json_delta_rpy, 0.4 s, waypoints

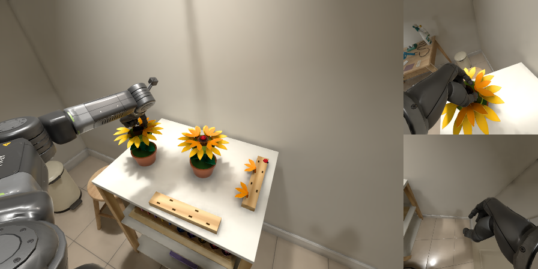R 478 -331 1096, 7 20 -98, 94 -33 0, 17, tips 15 25 125, 15 69 126, 7 44 74, -10 41 66, -21 39 59. L 498 586 997, 33 3 -94, 15 -99 2, 12, tips 15 -28 124, 15 -65 125, 6 -44 74, -10 -40 66, -22 -39 59. Base. Head 30 39. Camera 68 43 1465, 67 38 -63, 50 -87 0

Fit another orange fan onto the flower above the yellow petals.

{"right": {"position": {"x": -0.2, "y": 0.1, "z": 0.1}, "rotation": {"roll": 0.1, "pitch": 0.0, "yaw": 0.0}, "grip": 0.18, "thumb": {"thumb_x": 0.2, "thumb_y": 0.5, "thumb_z": 0.0}, "index": {"index_x": -0.1, "index_y": -0.5, "index_z": 0.0}, "middle": {"middle_x": 0.0, "middle_y": -0.1, "middle_z": 0.0}, "ring": {"ring_x": 0.0, "ring_y": 0.0, "ring_z": -0.5}, "little": {"little_x": 0.2, "little_y": 0.0, "little_z": 0.0}}, "left": {"position": {"x": -3.6, "y": -0.5, "z": 30.2}, "grip": 0.13, "thumb": {"thumb_x": 0.1, "thumb_y": 0.4, "thumb_z": 0.0}, "index": {"index_x": -0.9, "index_y": 0.4, "index_z": 0.0}, "middle": {"middle_x": -0.1, "middle_y": 0.2, "middle_z": -0.6}, "ring": {"ring_x": 0.0, "ring_y": 0.0, "ring_z": 0.1}, "little": {"little_x": 0.2, "little_y": 0.0, "little_z": 0.1}}, "base": {"forward": -0.1, "left": 0.2, "turn_left": 0.0}}
